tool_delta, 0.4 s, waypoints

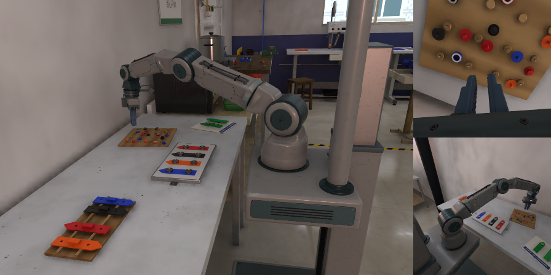R -345 424 1327, -6 100 1, 36 3 -93, 14. Base. Camera 499, -1 36 93, 100 3 0

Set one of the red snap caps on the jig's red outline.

R513504499496503430500 B500500500
